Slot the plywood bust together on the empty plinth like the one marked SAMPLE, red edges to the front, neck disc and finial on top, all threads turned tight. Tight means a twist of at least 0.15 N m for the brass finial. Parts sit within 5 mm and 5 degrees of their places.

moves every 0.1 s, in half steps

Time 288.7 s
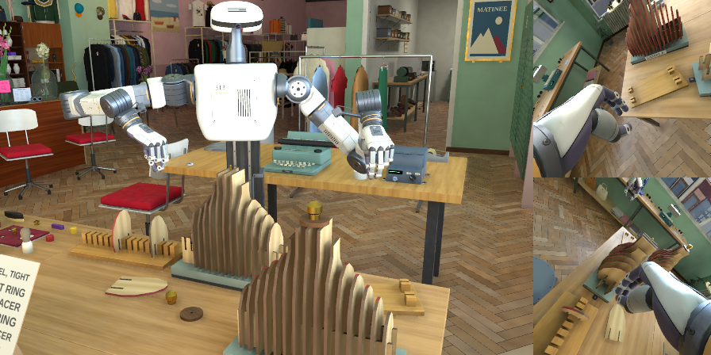C515 R415589594503600501595498468000t514543623i521555624m504553623r490540567l478539560e336548658 L574593581500600500490500600023t515472624i523434626m506434625r490460566l478461560e586599664

hold
R501506494500504500500t501489501i502505501m502506502
R500512490500508500500t501477501i503516501m502520503
R497524483500516500500t501467501i503530501m502527503
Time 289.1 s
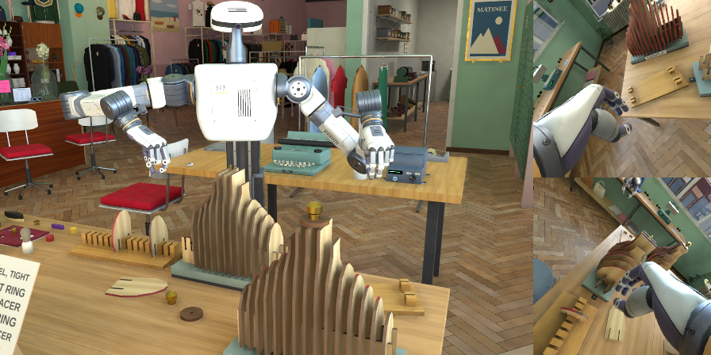C515 R415591592503600501593498464022t515528624i523565626m506565625r490540567l478539560e336549658 L574593581500600500490500600023t515472624i523434626m506434625r490460566l478461560e586599664

R495534473498524502500t500463500i501532501m501535501
R494544464498532502500t500468499i500533499m500536500
R495550460498534502500t500479499
R494554458498538502500t500488498m500513499
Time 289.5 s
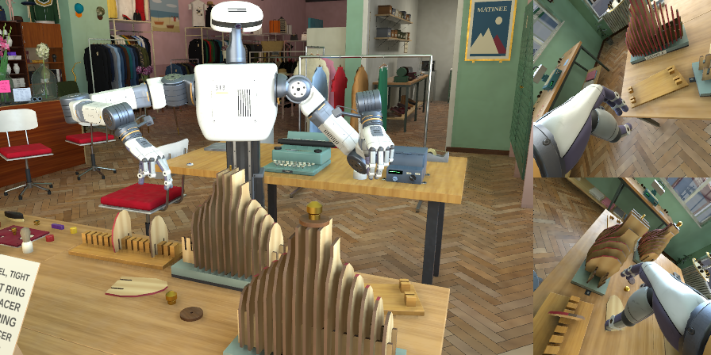C515 R414600585502600499583498445096t515491624i524602625m506605626r490540567l478539560e336551657 L574593581500600500490500600023t515472624i523434626m506434625r490460566l478461560e586599664

R493554460498538502500t500495499i500505499
R493554460498538502500
R493556460498538502500
R493556462497538504500
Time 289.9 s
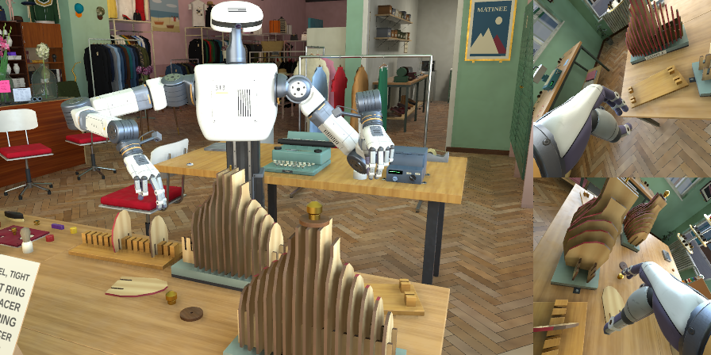C515 R413611577500600498566498425096t515488623i524606624m506606625r490540567l478539560e338555654 L574593581500600500490500600023t515472624i523434626m506434625r490460566l478461560e586599664

R493554462497538504500
R492554464497538504500
R490556464498540502500
R491556462498540502500
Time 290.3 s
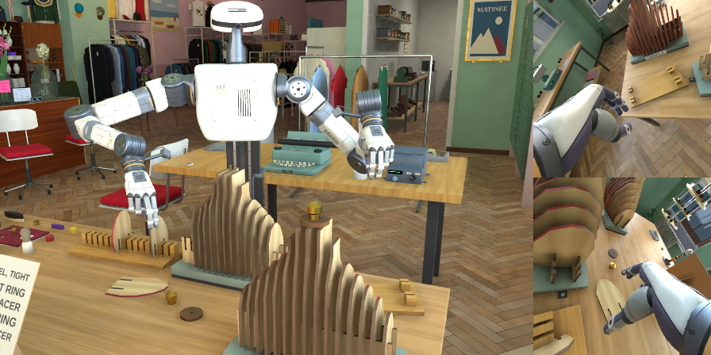C515 R411623569498600497543498410096t515488623i524606624m506606625r490540567l478539560e342562650 L574593581500600500490500600023t515472624i523434626m506434625r490460566l478461560e586599664

R491554460499538504500e526534472
R492554458499538504500e531534467
R490554455499538504500
R488556453499538504500
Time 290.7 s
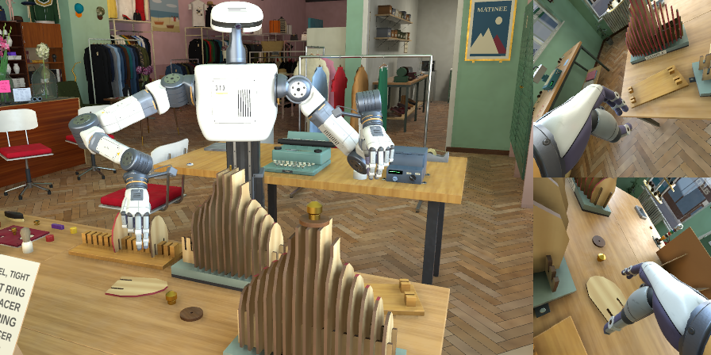C515 R409634561495600498518499402096t515488623i524606624m506606625r490540567l478539560e348569644 L574593581500600500490500600023t515472624i523434626m506434625r490460566l478461560e587600664

R489556451499538504500
R488556453500538502500
R490554453500536502500
R491552462499528504500
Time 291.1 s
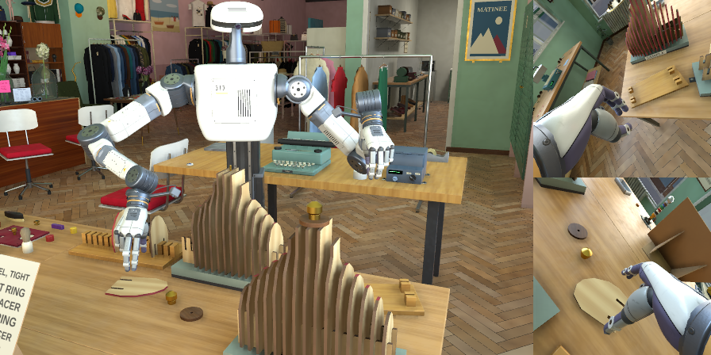C515 R407645551494600500492499400096t515488623i524606624m506606625r490540567l478539560e356577638 L574593581500600500490500600023t515472624i523434626m506434625r490460566l478461560e587600664

R493552470499520504500
R495542483500512502500
R498530491
R498514498498502500500
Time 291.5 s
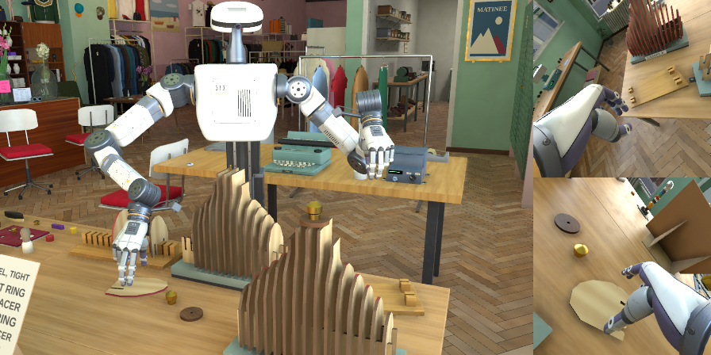C515 R406652548493600500485499401096t515488623i524606624m506606625r490540567l478539560e362582635 L574593581500600500490500600023t515472624i523434626m506434625r490460566l478461560e587600664

hold
R500500500
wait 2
Rt499493497i498502499m498505499
hold
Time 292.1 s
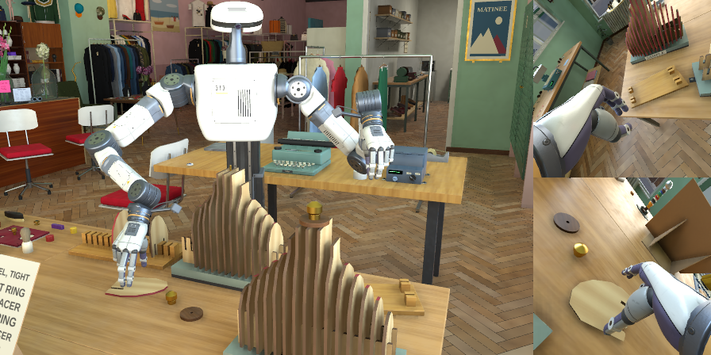C515 R406653548493600500485499401096t515485622i523606624m505609625r490540567l478539560e363583636 L574593581500600500490500600023t515472624i523434626m506434625r490460566l478461560e587600664

Ri499503499m498505499
Rt501498499i500504498m499505499
Rt503499500i500504498m500505499
Rt502500500i500502499m500505499
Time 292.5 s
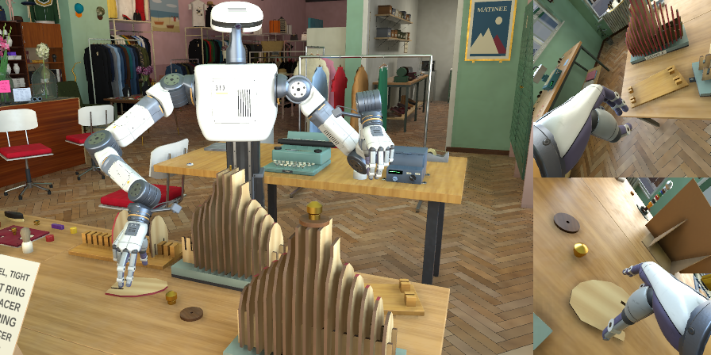C515 R406653548493600500485499401096t516481620i522608623m504615624r490540567l478539560e363583636 L574593581500600500490500600023t515472624i523434626m506434625r490460566l478461560e587600664

Rt499500500i500502499m500504499
Rm500503499
Rm500503499
Ri500502499
hold
Ri500502499m500501500
Ri500502499
Rm500501500
Ri500502499m500501500
Ri500502499
hold
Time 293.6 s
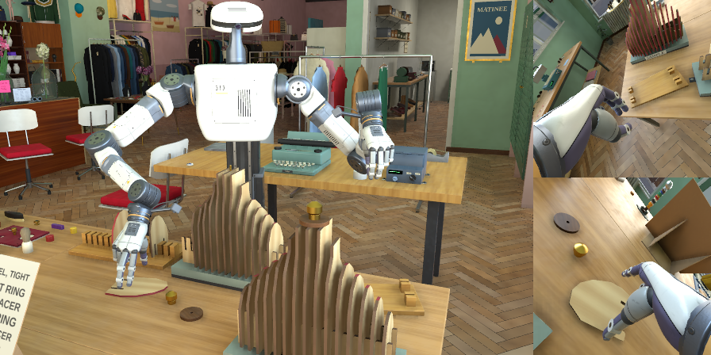C515 R406653548493600500485499401096t515481620i521602625m504622622r490540567l478539560e363583636 L574593581500600500490500600023t515472624i523434626m506434625r490460566l478461560e587600664

Ri500502499
Ri500502499
hold
Ri500502499
hold
Ri500502499
Ri500502500
hold
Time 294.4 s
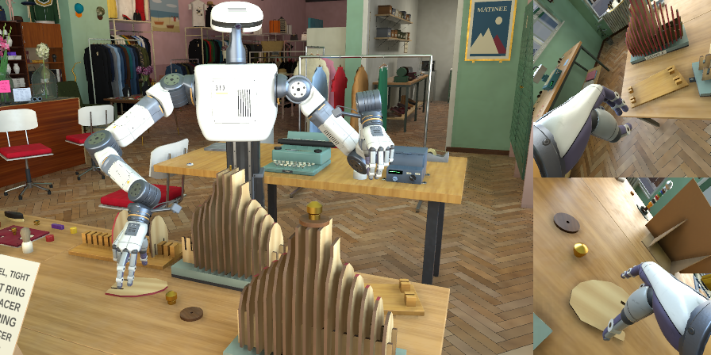C515 R406653548493600500485499401096t515481620i521599626m504622622r490540567l478539560e363583636 L574593581500600500490500600023t515472624i523434626m506434625r490460566l478461560e587600664

hold
Rt500499500i500502499
Rt500495497i500510496m500502498r500499504l501499501
Rt500489493i500516492m500505493r498509528l501499514
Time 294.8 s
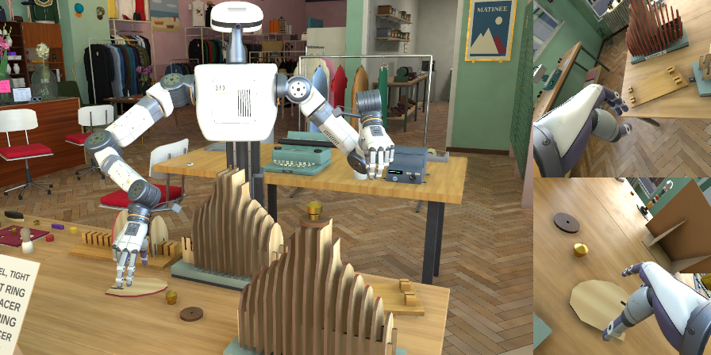C515 R406653548493600500485499401096t515478619i521606624m504622621r490539569l479539561e363583636 L574593581500600500490500600023t515472624i523434626m506434625r490460566l478461560e587600664

Rt501487490i500526484m500508490r496543547l497520540
Rt500488488i500518487m500507489r494581535l492563538
Rt499494493i500513489m500505492r496574512l489584508
Rt500497496r502544494l493565484
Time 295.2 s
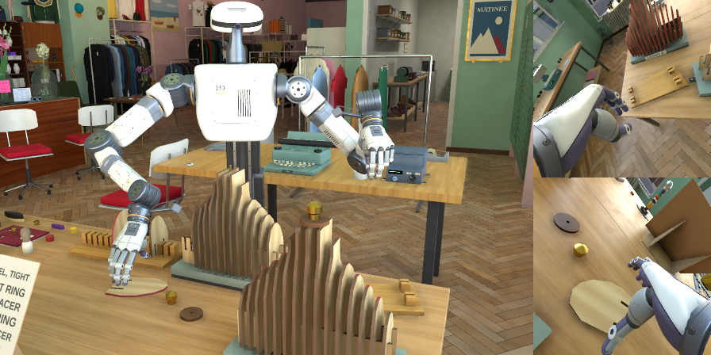C515 R406653548493600500485499401096t514465607i521628608m504630609r484617612l470609598e363583636 L574593581500600500490500600023t515472624i523434626m506434625r490460566l478461560e587600664

Rm500501498r503519491l498528481
Rr503510494l500508491
R500508502500502500500t500507507i500488510m500487510r501492508l503491509
R499518508500504500500t500512509i500488510m500488510r500490509l503492509e504504501
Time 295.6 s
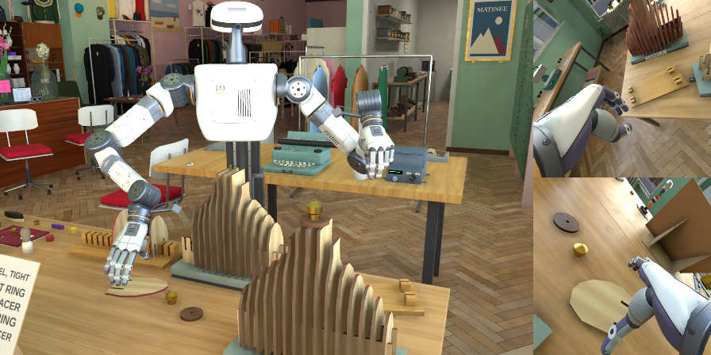C515 R406654548493600500484499401096t515467610i521624612m504625614r488624611l470620590e363583636 L574593581500600500490500600023t515472624i523434626m506434625r490460566l478461560e587600664

R498528512500504500500t500511509i500488510m500488510r500489509l502491509e504506503
R498528510500504500500t500508506i500494504m500494504
R499526508t500499500i500499500m500499499r500498501
R499522504500502500500t500494496i500499500m500499500
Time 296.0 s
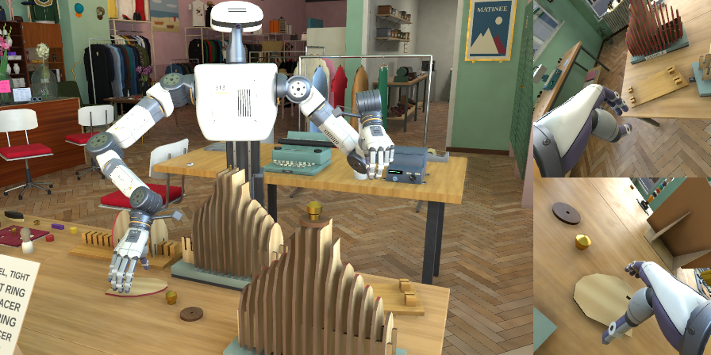C515 R405659550493600500482499402096t515476617i521616618m504617619r488616616l472612597e364584636 L574593581500600500490500600023t515472624i523434626m506434625r490460566l478461560e586599664

R500516502t500498498l500501499
Rt500502501
hold
R500500500t500504502
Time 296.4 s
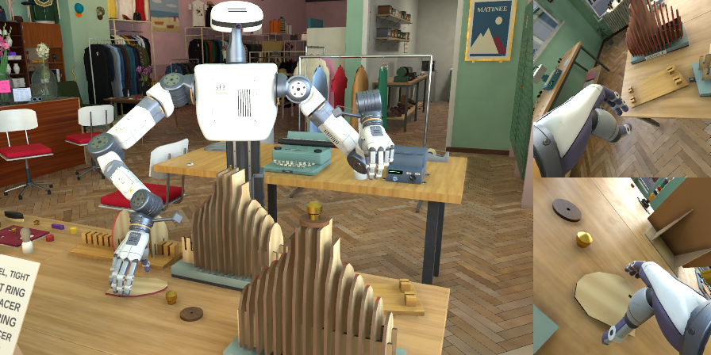C515 R405661550493600500481499402096t515476617i521615618m504616619r488616616l472611597e364585637 L574593581500600500490500600023t515472624i523434626m506434625r490460566l478461560e586599664

Rt500504501i500497501m500498500
Rt500499500i500500501m500500501
Rt500500501m500500501l499503498
Rt500499500i500501500m500501500
Rt500501500
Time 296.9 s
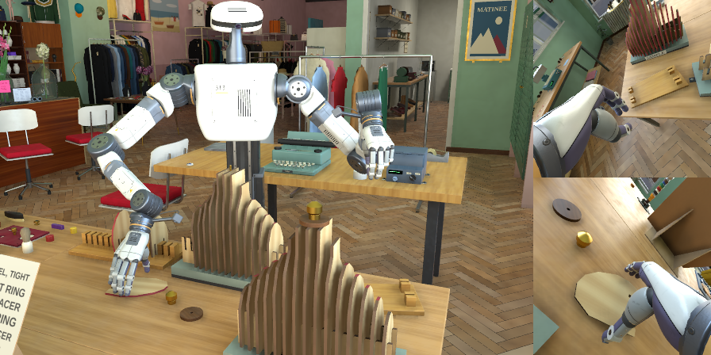C515 R405661550493600500481499402096t515478618i521615619m504616620r488616616l472613596e364585637 L574593581500600500490500600023t515472624i523434626m506434625r490460566l478461560e586599664

Rt500504502i500496502m500496502r500496502l500497502
R500502500t500504501i500496502m500498501
R498504500498500498500t500503502m500497502r500497502
R498506500t500502501m500499500
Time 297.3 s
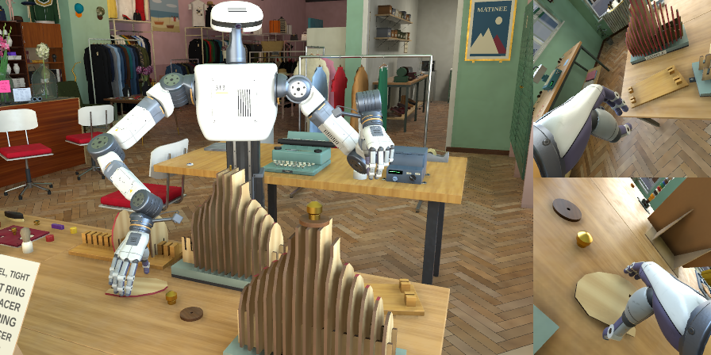C515 R405661550493600500481499402096t515481619i521611621m504613621r488613618l472610598e364586637 L574593581500600500490500600023t515472624i523434626m506434625r490460566l478461560e586599664

R498506500499500496500m500499501
hold
hold
hold
R500502500
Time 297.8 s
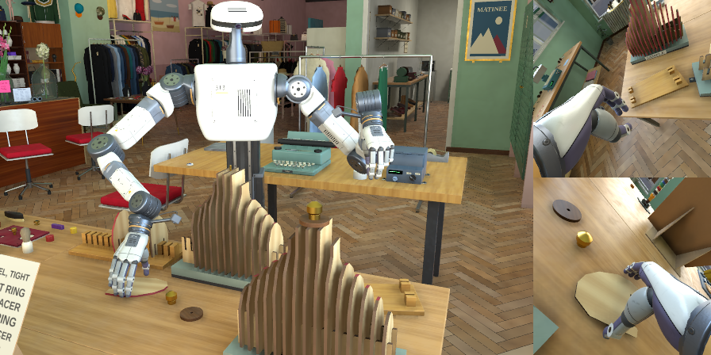C515 R405662550495600499481498402096t515482620i521611621m504612622r488613618l472610598e364586637 L574593581500600500490500600023t515472624i523434626m506434625r490460566l478461560e586599664

hold
R500504500
hold
R500504500
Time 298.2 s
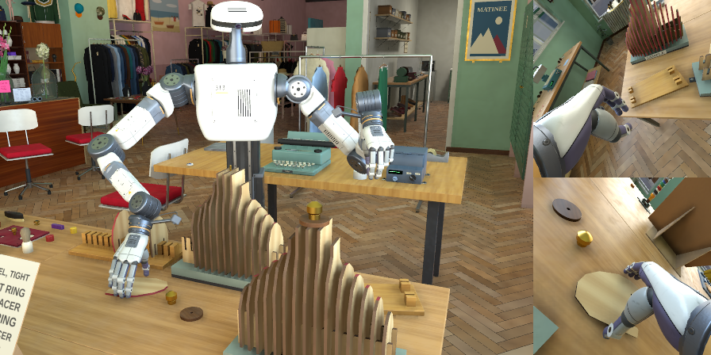C515 R405662550495600499481499402096t515482620i521611621m504612622r488613618l472610598e364586637 L574593581500600500490500600023t515472624i523434626m506434625r490460566l478461560e586599664

hold
hold
hold
R500502500
hold
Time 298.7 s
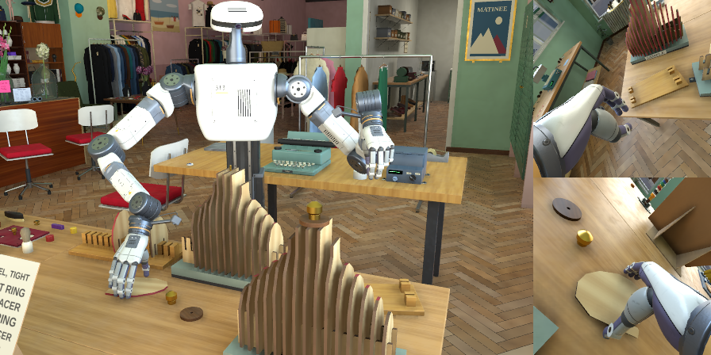C515 R405663550495600499481498402096t515482620i521611621m504612622r488613618l472610598e364586637 L574593581500600500490500600023t515472624i523434626m506434625r490460566l478461560e586599664

R500504500
hold
R500504500
hold
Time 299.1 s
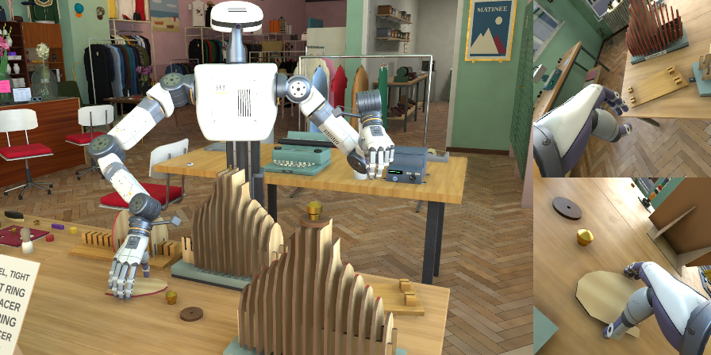C515 R405663550495600499481499402096t515482620i521611621m504612622r488613618l472610598e365587637 L574593581500600500490500600023t515472624i523434626m506434625r490460566l478461560e586599664

R500502500
R500502500
R500504500
hold
R500504502
hold
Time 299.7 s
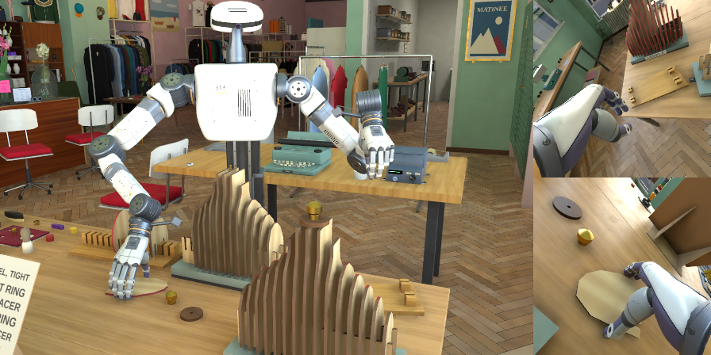C515 R405664550495600499481498402096t515482620i521611621m504613622r488613618l472610598e365587637 L574593581500600500490500600023t515472624i523434626m506434625r490460566l478461560e586599664

hold
Rm500499500
Rt500499500
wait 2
Rt500506503i500491504m500489503r500490503l500495504
hold
Rt500506503i500496502m500490503r500497502
Rt500507503i500499501m500497502r500498501l500495503
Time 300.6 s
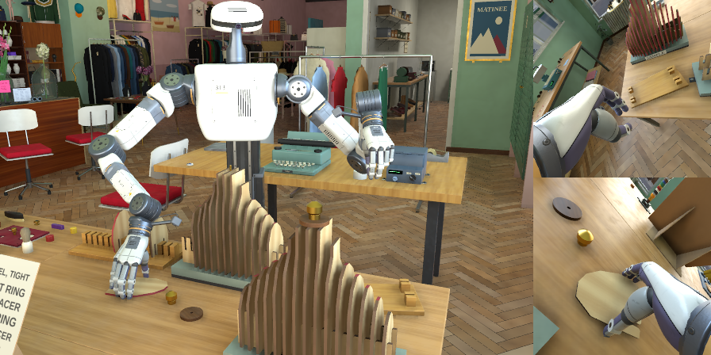C515 R405663550495600499481498402096t515485622i521604624m504607624r488604621l472605602e365587637 L574593581500600500490500600023t515472624i523434626m506434625r490460566l478461560e586599664

R498506502t500507502i500498501
Ri500498501m500497501
R498506500t500502501i500498501
R498504500m500496501
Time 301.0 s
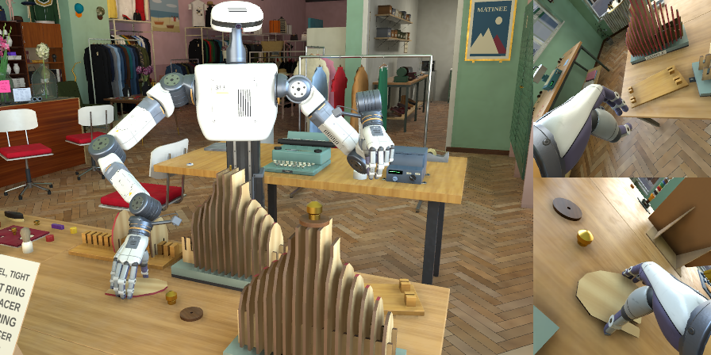C515 R405663550495600499481498402096t515487622i521604625m504607624r488604621l472602604e365587637 L574593581500600500490500600023t515472624i523434626m506434625r490460566l478461560e586599664

Ri500499500
Rl500503498
Rt500504501i500499500m500498500r500495500
R500504502t500508503i500496502m500497501l500503498
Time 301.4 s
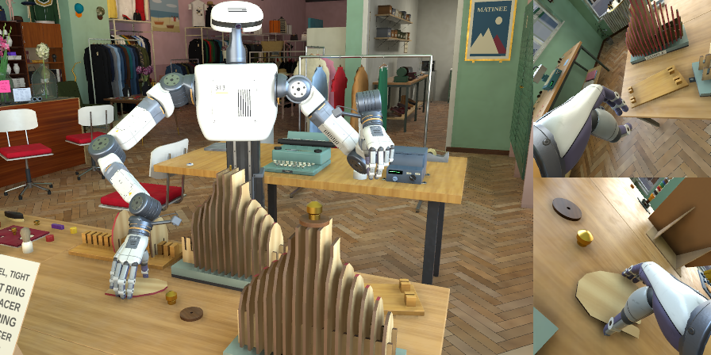C515 R405663550495600499482498402096t515486622i521603625m504606625r488603622l472604602e365587637 L574593581500600500490500600023t515472624i523434626m506434625r490460566l478461560e586599664

Rt500513503i500494502m500495501l500503498
Rt500514504i500493502r500499500
Rt501515504i500492502m500493501r500499500
Rt501511504r500498500
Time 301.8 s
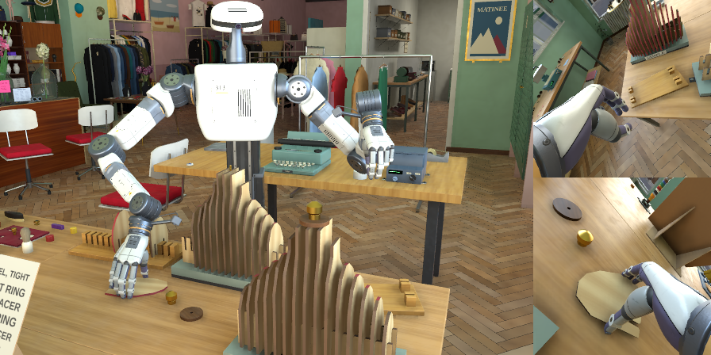C515 R405663550495600499481498402096t515488623i521603625m504606625r488600621l471607601e365587637 L574593581500600500490500600023t515472624i523434626m506434625r490460566l478461560e586599664

R498504500
hold
Ri499493501
R500502502
hold
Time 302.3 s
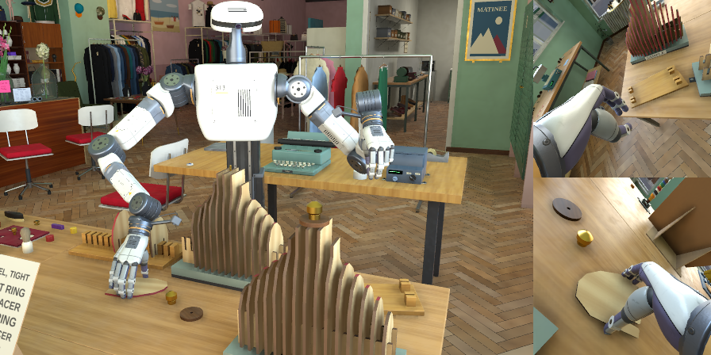C515 R405663550495600499482498402096t515488623i521602625m504605625r488598621l471607600e365587637 L574593581500600500490500600023t515472624i523434626m506434625r490460566l478461560e586599664

R500504502t500513504i500493502
Rt500512503m500495500r500498500
hold
hold
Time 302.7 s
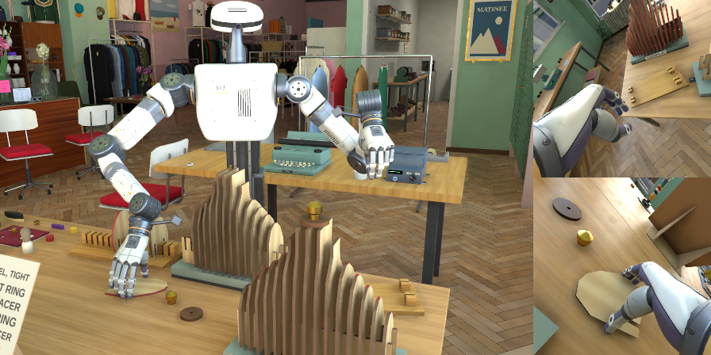C515 R405663550495600499481498402096t515488622i521602625m504605625r488598621l471607600e365587637 L574593581500600500490500600023t515472624i523434626m506434625r490460566l478461560e586599664

Rt500510503i500494501
Rt500508503i500495501m500496501
Rt500507503i500496501m500497501
Rt499508503m500496501
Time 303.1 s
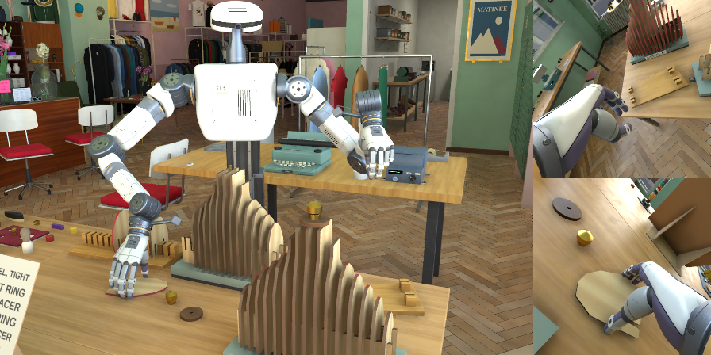C515 R405663550495600499481498402096t515487623i521602625m504605625r488598621l471607600e365587637 L574593581500600500490500600023t515472624i523434626m506434625r490460566l478461560e586599664

Rt499513504i500493502m500495501r500497501
Rt499514504i500492502
R500500500t499515504
R500498500r500498500
R498494500t500513504
R498490500t500511503i499494501r500499500
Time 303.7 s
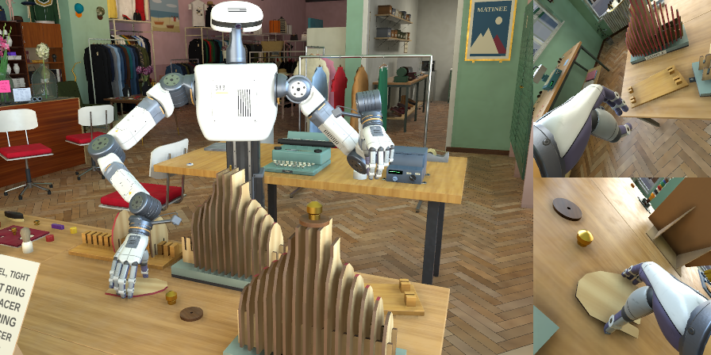C515 R405663550495600499481499402096t515488623i521602625m504604625r488598621l471607600e364586637 L574593581500600500490500600023t515472624i523434626m506434625r490460566l478461560e586600664

R500486500t500509502r500498500
R500488502t501506502i500497501
R500484500t501501500i500501500m500500499r500506500
R500476498t500495499i501505499m500502499r500506500l500496503
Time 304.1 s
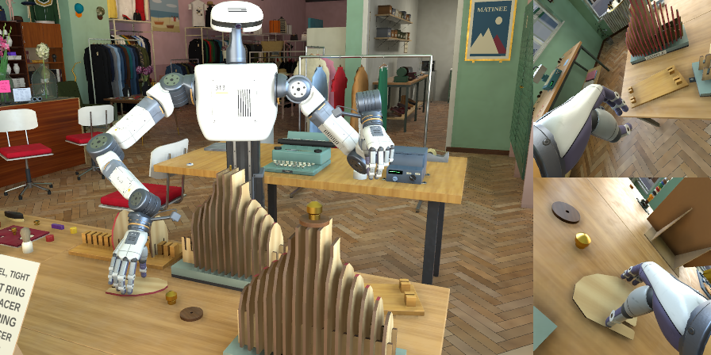C515 R405660550495600499481499402086t515498626i521597626m504600626r488597622l471607600e363585638 L574593581500600500490500600023t515472624i523434626m506434625r490460566l478461560e586599664

R500472500i500505499r500505500
R500480500m500502500r500502500l501495503
Rl501498501
Rt500499500
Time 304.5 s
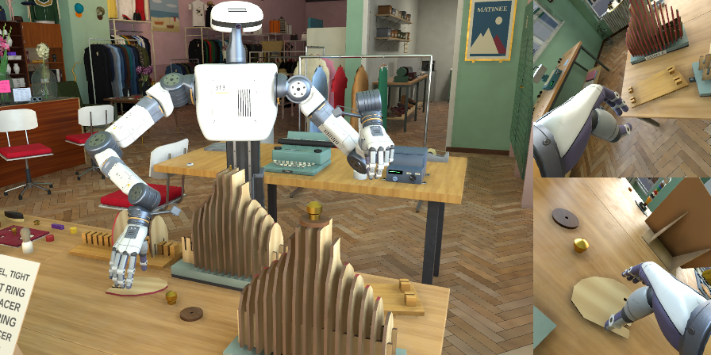C515 R405656550495600499481498402095t515492624i521603625m504602625r487603622l472602604e362584638 L574593581500600500490500600023t515472624i523434626m506434625r490460566l478461560e586599664

Rt500497499i500502499m500503500r500503500l500502499
R500502500500498500500t500488495i500511495m500511497r500511496l500507495
R498504502
R497508504500496502500i500512494m500507497l500506496
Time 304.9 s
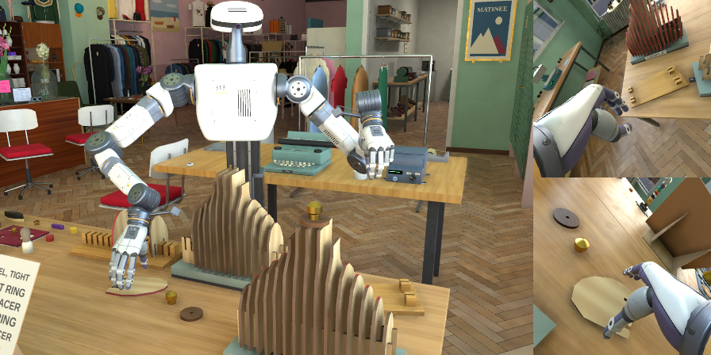C515 R405656550495600499482498402096t515481620i521608623m504612622r487613618l473606601e362584638 L574593581500600500490500600023t515472624i523434626m506434625r490460566l478461560e586599664

R497508504498494502500r500502499
R497508504i501506497l499503498
R495508503500496500500l500502499
R498508502500494500500t500501500
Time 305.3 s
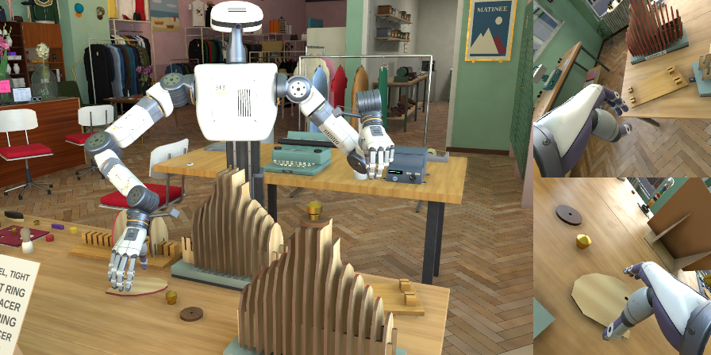C515 R404658551494600498486498401096t515480619i521611622m504613622r487614618l472610598e361584639 L574593581500600500490500600023t515472624i523434626m506434625r490460566l478461560e586599664

R498508502498494502500t500501500
R498510502498496502500
R500512502500496500500
R500514502
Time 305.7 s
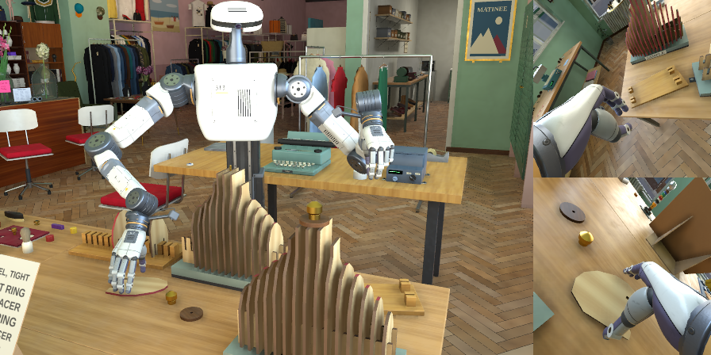C515 R404660551494600497489497401096t515481620i521611622m504613622r487614618l472609599e361585639 L574593581500600500490500600023t515472624i523434626m506434625r490460566l478461560e586599664

R500514502
R500514500
R500514500
R500510500
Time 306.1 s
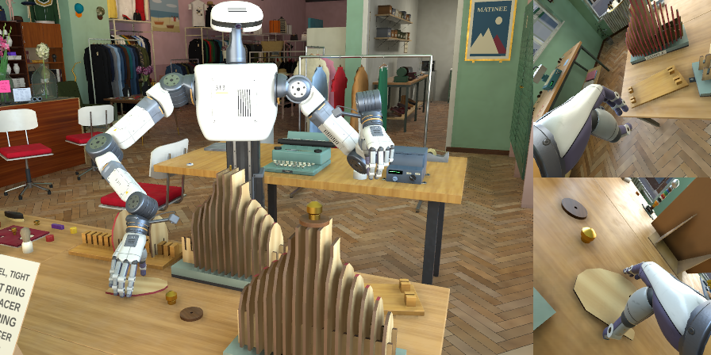C515 R404663551494600498490497401096t515481620i521611622m504613622r487614618l472609599e362586640 L574593581500600500490500600023t515472624i523434626m506434625r490460566l478461560e586599664

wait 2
R500500500t500502501i500500499m500497502r500498501l499498502
Rt500508504i500494503m500496502r500491504l500493504
Rt500506502i500492503m500498500r500491504
Rt500504502m500495502r500496502l500496503
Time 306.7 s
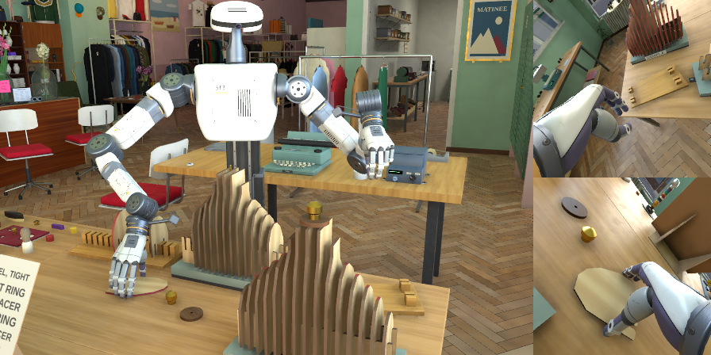C515 R404663551494600498489497401096t515486622i521605624m504610623r487606621l472603602e362586640 L574593581500600500490500600023t515472624i523434626m506434625r490460566l478461560e586599664

Rt500505502r500496501l500500501
Rt500499500i500502499
R500504500m500496501l500499501
Rm500496500
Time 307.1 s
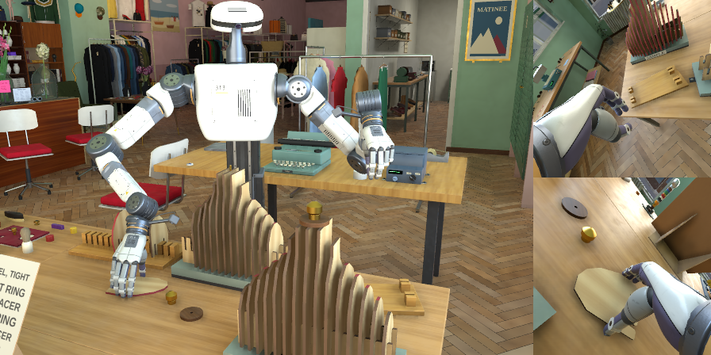C515 R404663551494600498489497401096t515486622i521605624m504606625r488603622l472602604e362586639 L574593581500600500490500600023t515472624i523434626m506434625r490460566l478461560e586599664

R500504500t500509503i500494502m500499500
Rt501516504i500489503m500498501r500496500l500497502
Rt501521505i499487503m500497501
R498506500m500495501
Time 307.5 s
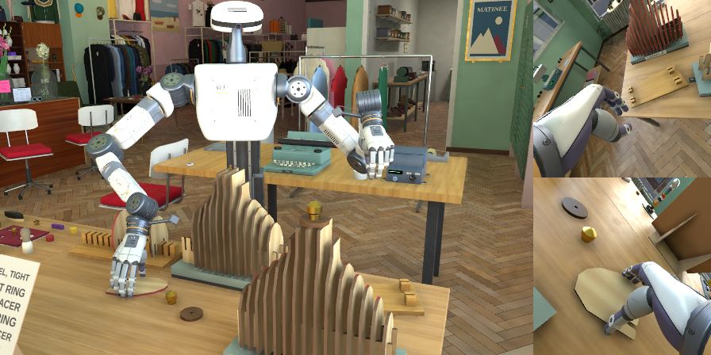C515 R404663551494600498489497401096t515488622i521603625m504605625r488600622l472599605e362586639 L574593581500600500490500600023t515472624i523434626m506434625r490460566l478461560e586599664

Rt500517505i500488502m500494501r500496500l500498501
R498506500t500512504i500490502m500495501
Rt500509503i500492501m500498500
Rt500510503r500500499
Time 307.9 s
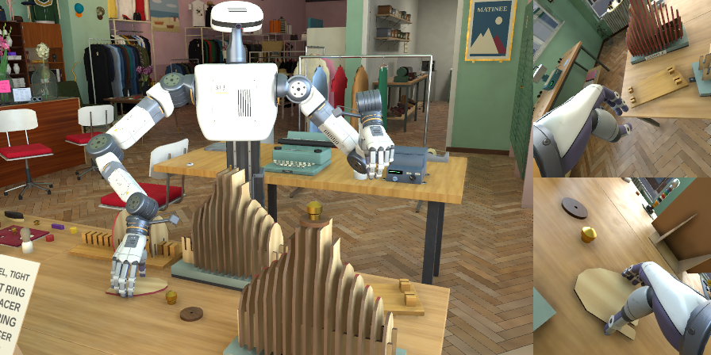C515 R404663551494600497489497401096t515487623i521602625m504604625r488597622l472597606e362586639 L574593581500600500490500600023t515472624i523434626m506434625r490460566l478461560e586599664

Rt500511503i500493501m500497500r500501500
hold
Rr500499500
Rm500497501
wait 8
R500500500
R498500500
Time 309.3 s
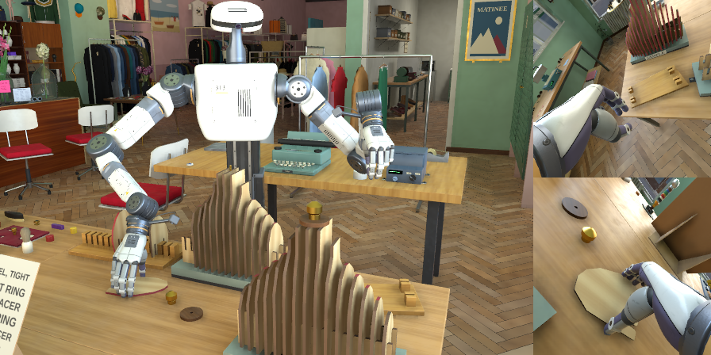C515 R404663551494600498489497401096t514487623i521602624m504604626r488596621l472597606e362586639 L574593581500600500490500600023t515472624i523434626m506434625r490460566l478461560e586599664

R498498500
R498496500
R500494500
R500492500
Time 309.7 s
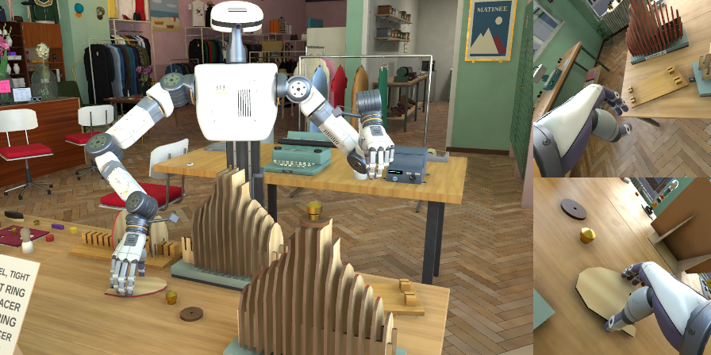C515 R404662551494600497489497401093t514492624i521598625m504603626r488596621l472597606e362586640 L574593581500600500490500600023t515472624i523434626m506434625r490460566l478461560e586599664

R500494500500500500500t501509502i500494501m500497500r500499500l500499501
R500490498t500509502i500494501
R500486498t500506501i500500501r500507500l500505497
R500486500t500493498i500505500m500501499r500506500l500506497
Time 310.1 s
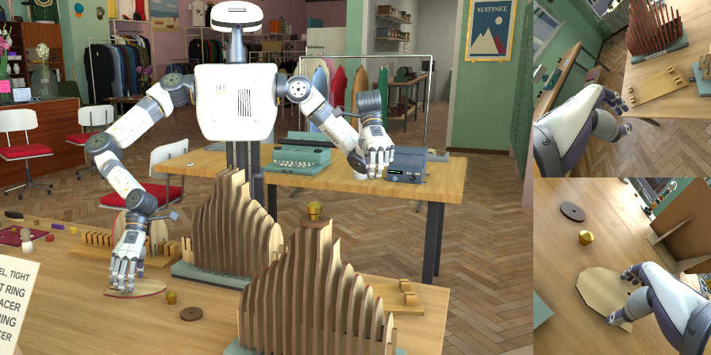C515 R404660551494600497489496401082t515500626i521595626m504601626r488599621l472599605e361585640 L574593581500600500490500600023t515472624i523434626m506434625r490460566l478461560e586599664

R500492500t500491498r500506500
Ri500506499m500502500
R500500500
hold
R500500500t500498500i500502500m500502500r500502500l500501499
